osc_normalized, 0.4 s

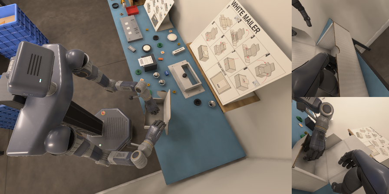R 522 -128 956, 48 35 -81, 25 82 51, 54, tips 15 12 124, 21 81 125, 4 81 125, -13 82 122, -27 84 109. L 500 39 820, 31 11 -95, -27 96 2, 31, tips 15 -24 124, 21 -70 125, 4 -70 125, -12 -71 122, -27 -73 109. Base. Camera 459 -272 1824, -1 38 -93, 100 -3 -2

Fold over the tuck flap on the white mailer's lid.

[0.087, -0.079, 0.193, 0.404, 0.177, -0.111, -0.43, -0.001, -0.032, 0.000, 0.000, 0.032, 0.000, 0.000, 0.033, 0.000, 0.000, 0.034, 0.000, -0.001, 0.019, 0.000, 0.000, 0.000, 0.000, 0.000, 0.000, 0.000, 0.35, 0.000, 0.000, 0.000, 0.000, 0.000, 0.000, 0.000, 0.000, 0.000, 0.000, 0.000, 0.000, 0.000, 0.000, 0.000, 0.000, 0.000, 0.000]
